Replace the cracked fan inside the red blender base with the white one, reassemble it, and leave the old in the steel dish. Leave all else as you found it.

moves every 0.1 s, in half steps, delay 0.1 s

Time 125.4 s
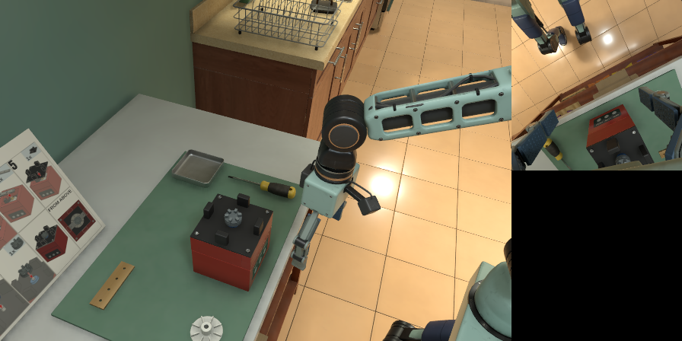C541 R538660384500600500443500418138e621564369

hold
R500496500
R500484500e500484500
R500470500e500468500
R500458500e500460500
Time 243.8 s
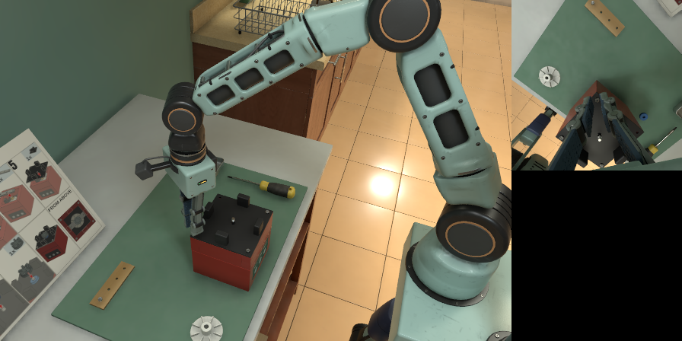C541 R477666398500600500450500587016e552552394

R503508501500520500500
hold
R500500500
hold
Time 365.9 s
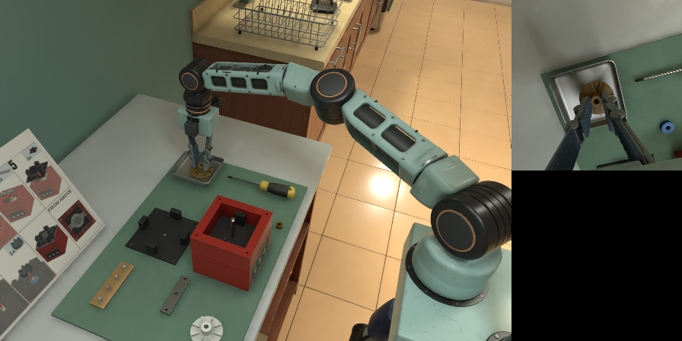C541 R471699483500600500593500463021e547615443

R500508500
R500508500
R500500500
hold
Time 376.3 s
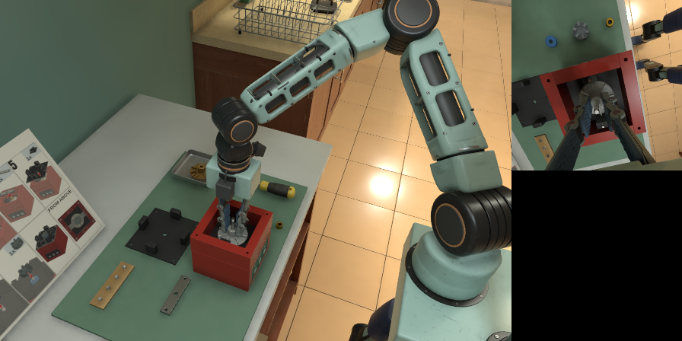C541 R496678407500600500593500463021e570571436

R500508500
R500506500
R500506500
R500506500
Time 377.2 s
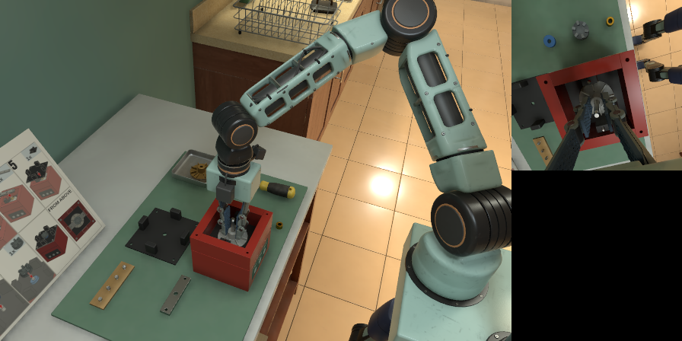C541 R496680407500600500593500463021e570572436

hold
hold
R500500500500500500511
hold
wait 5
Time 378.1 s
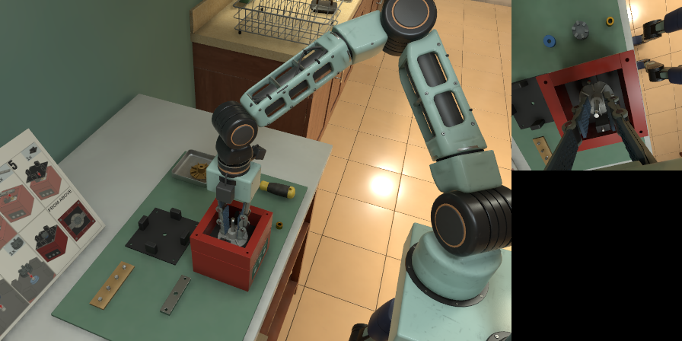C541 R496680407500600500593500463032e570572436

hold
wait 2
R499476498
R499452498
R500440500
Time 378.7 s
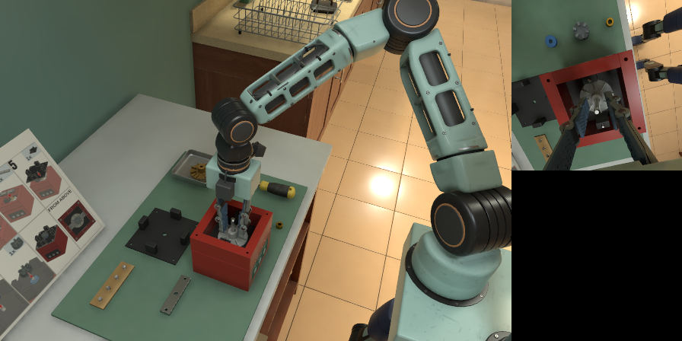C541 R496676407500600500593500463032e570571436

R504438505500498500496
R523442521e546478497
R546454542500500500500e568482504
R573490566e584492512
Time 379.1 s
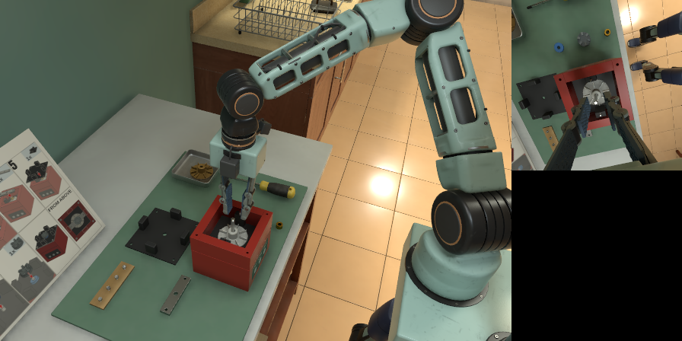C541 R500663410500600500593500464028e577565433

R587528580e592506520
R584564579e577522526
R577588571e557532529
R560608554e529540531
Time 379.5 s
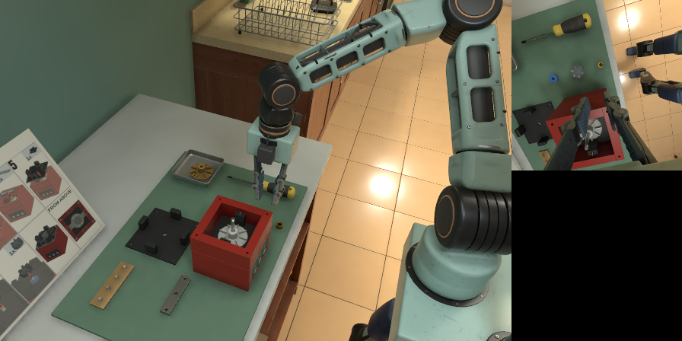C541 R518672426500600500593500464028e596566437

R543614539e505546535
R523594521e489540528
R510570509e484530519
R503540503e485518510
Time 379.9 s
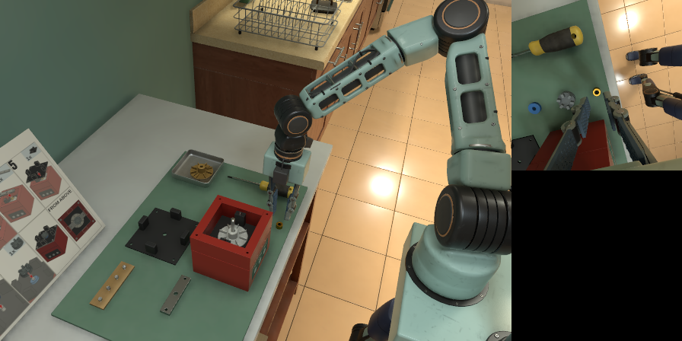C541 R526692433500600499593500464028e599576444

R500520500e491508505
Re496504501
R500502500
hold
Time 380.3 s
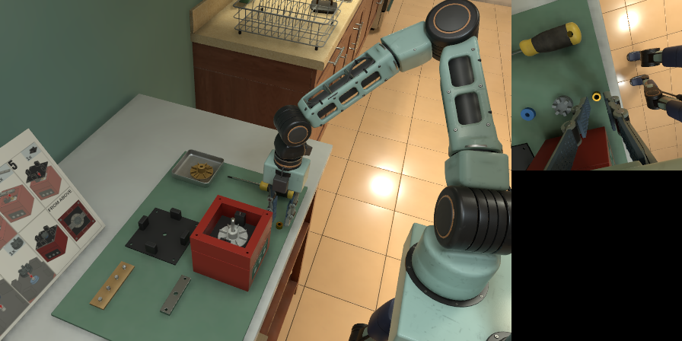C541 R526698433500600500593500464028e597579446

hold
R500512500
R500524500
R498526501
R498520501
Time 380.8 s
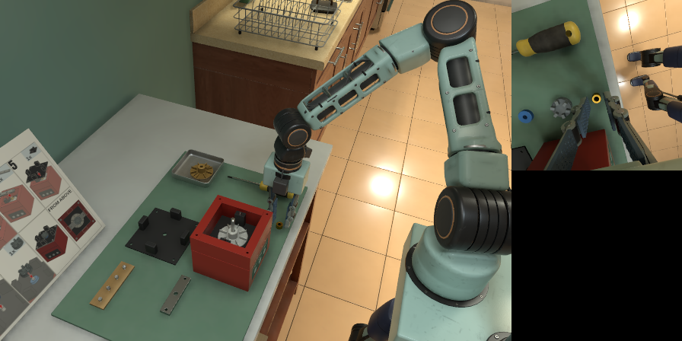C541 R526701434500600500593500464028e596580447

R500512500
R500506500
hold
R500502500
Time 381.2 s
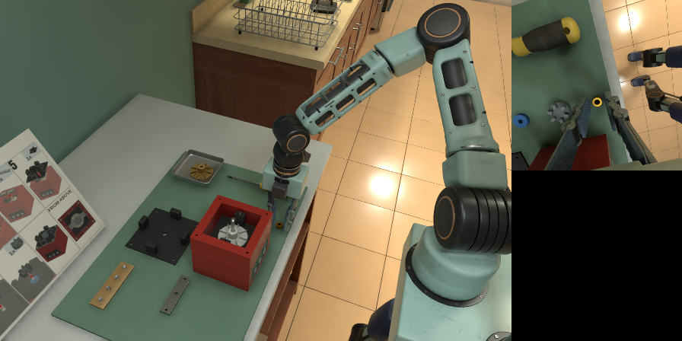C541 R526704434500600500593500464028e595582448

R502500499500500500472
hold
R500500500
hold
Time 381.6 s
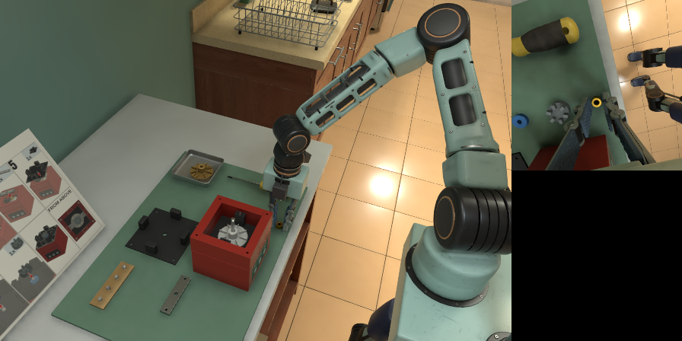C541 R526704434500600500593500464018e595582448

hold
hold
hold
hold
R499474498e510488494
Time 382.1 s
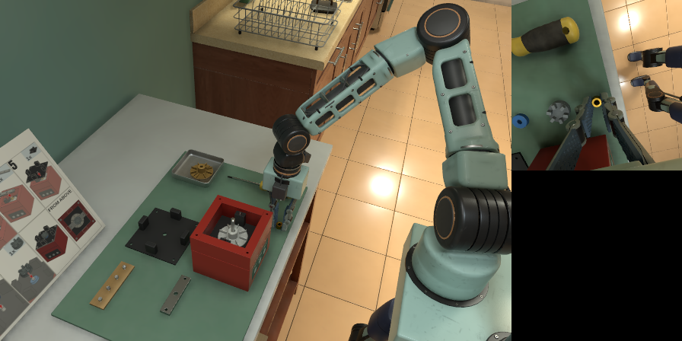C541 R526704434500600500593500464017e595582448

R497442497e519470484
R490408491e523454472
R481388484e519446465
R467384470e503450464
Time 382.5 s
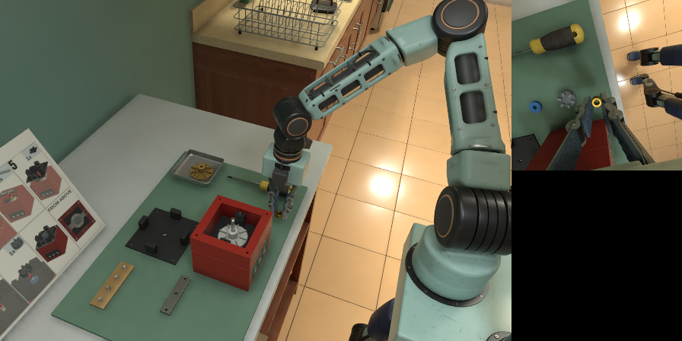C541 R524689432500600500593500464017e598576444

R453390456e483458468
R437408443e459468471
R424426431e437476475
R416452423e417488481
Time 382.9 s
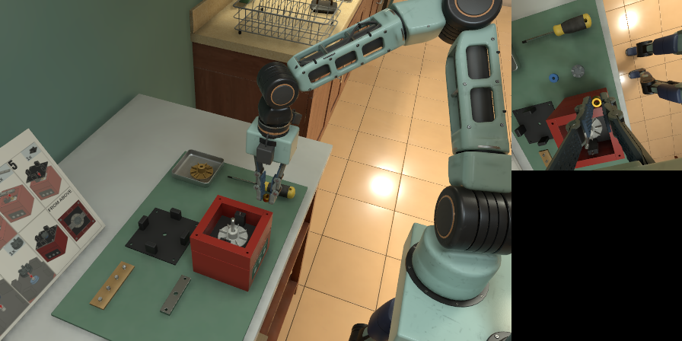C541 R513667422500600500593500464017e595566437

R418478422e412500483
R437502443e431508488
R464516467e457510495
R484516487e481506501
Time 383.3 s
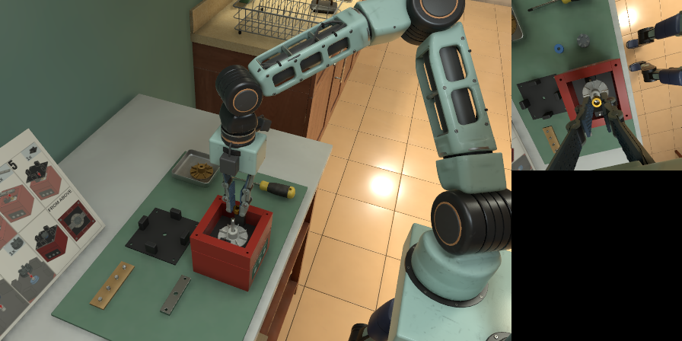C541 R498663408501600500593499464017e577565433

R495510498e493504503
R500506500e499502503
R500502500e501502502
R500500500
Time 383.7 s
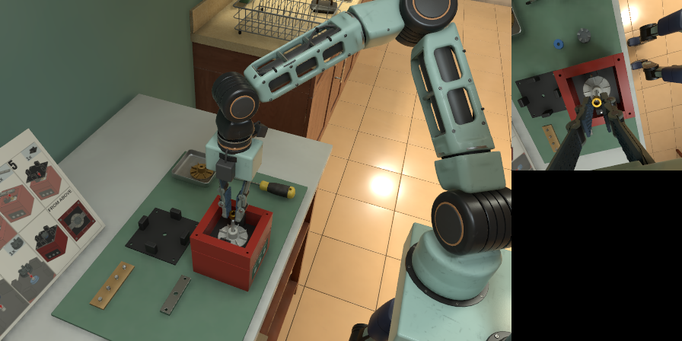C541 R496665407500600500593500464017e575566433

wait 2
R500502500
R500504500
R500508500
R500510500
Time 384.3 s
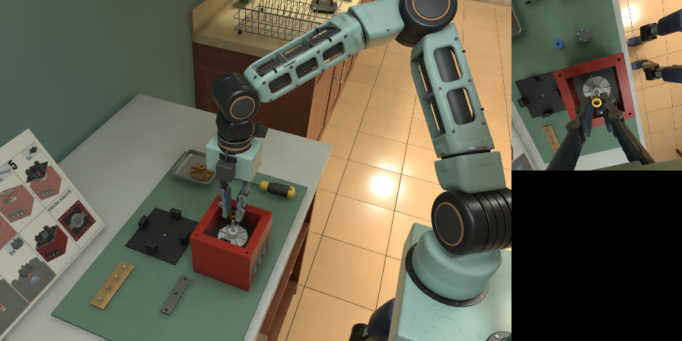C541 R496666407500600500593500464017e575566433

R500512500
R500512500
R500512500
R500510500
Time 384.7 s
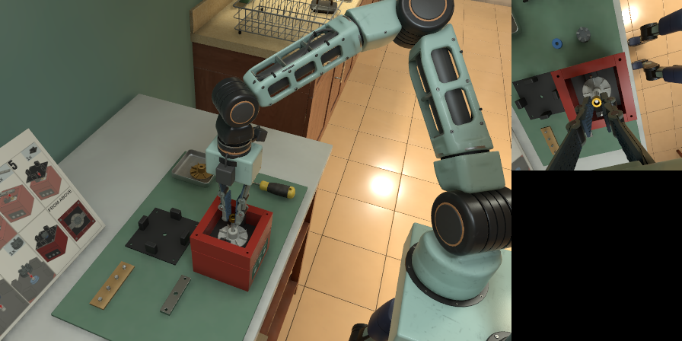C541 R496668407500600500593500464017e574567433

R500510500
R500512500
R500512500
R500510500
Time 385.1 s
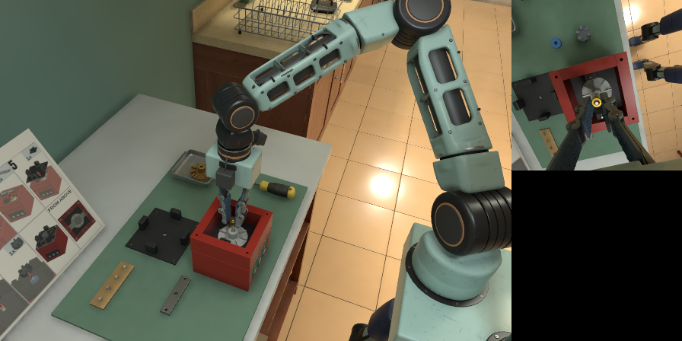C541 R496671407500600500593500464017e573568434

R502510499
R500512500
R500512500
R500512500
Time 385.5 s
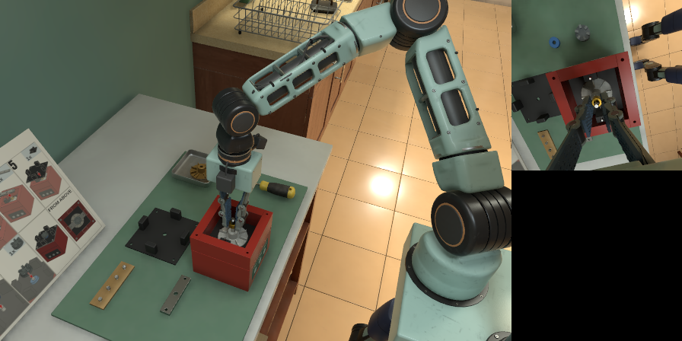C541 R496673407500600500593500464017e572569434

R500510500
R500510500
R500508500
R500508500
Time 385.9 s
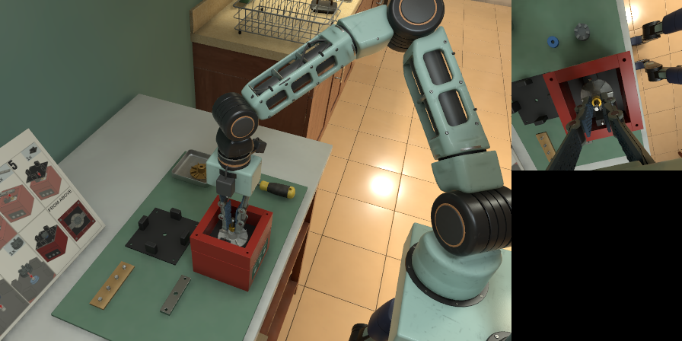C541 R496675407500600500593500464017e571569435

R500506500
R500506500
R501506502
R500500500
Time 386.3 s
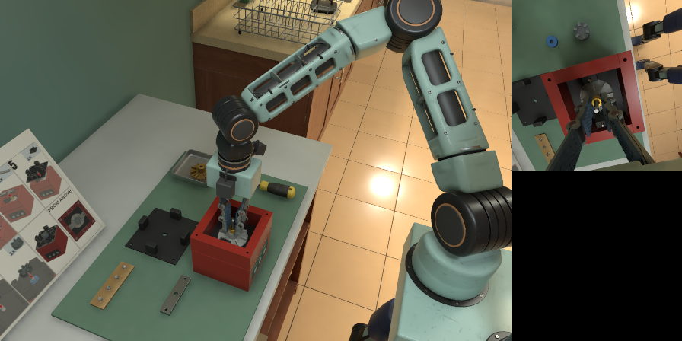C541 R496677407500600500593500464017e571570435

hold
hold
hold
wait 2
R500500500500500500511
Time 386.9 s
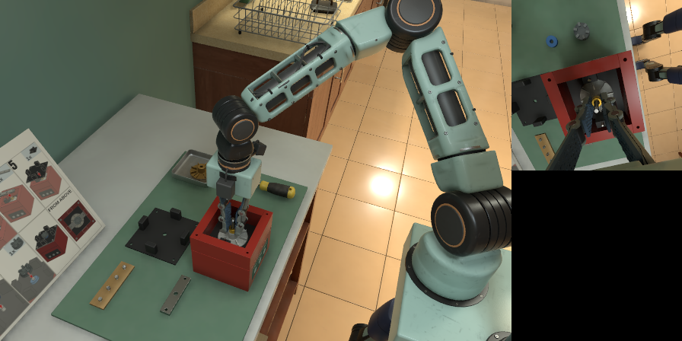C541 R496677407500600500593500464017e571570435

hold
hold
hold
hold
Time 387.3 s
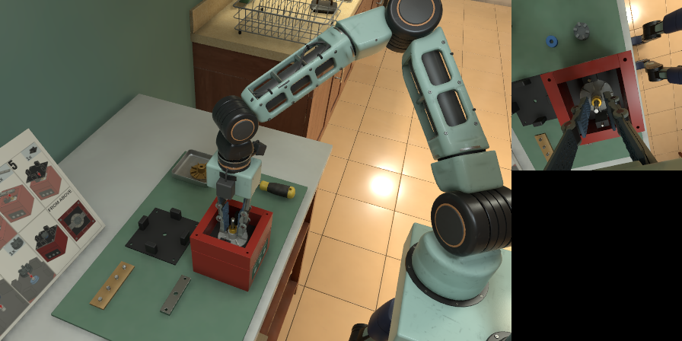C541 R496677407500600500593500464028e571570435

hold
R501478502
R500456500500500500508
R499442498
R491440493
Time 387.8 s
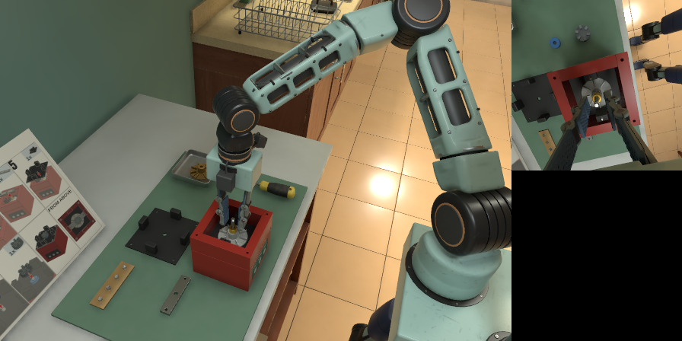C541 R496671407500600500593500464033e573568433

R465454471e474494482
R436474446e434510479
R416512428e404526475
R411544425e393540473
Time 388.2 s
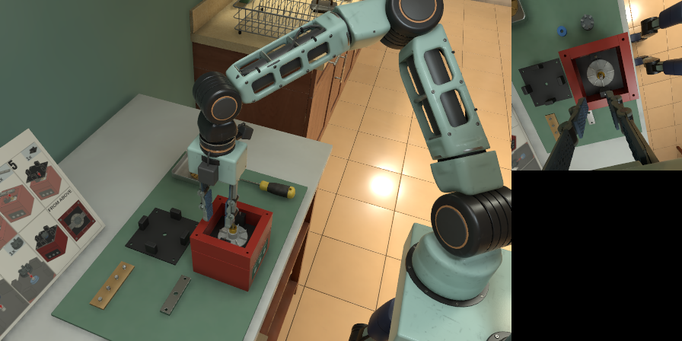C541 R487662399500600500593500464036e567566429

R420572432e395554472
R431592443e406560474
R447606456e422564481
R462610468e438564485
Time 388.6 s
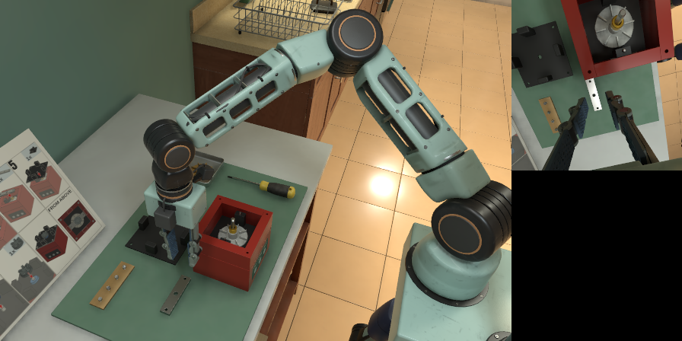C541 R471676386501600500593499464036e544577423

R480590482e461550494
R493562494
R498538501501498502500
R500520500
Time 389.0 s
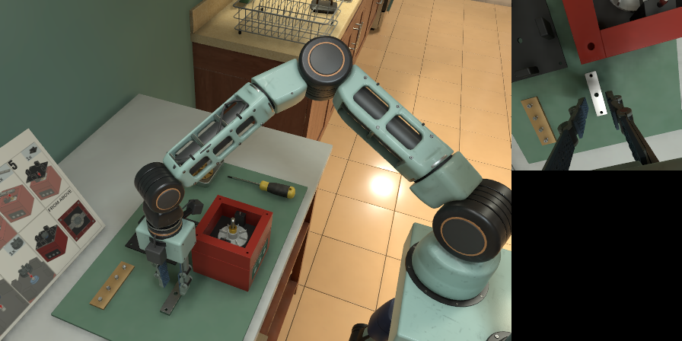C541 R466696382501600500593499464036e534588421

R500508500
R501502502
hold
hold
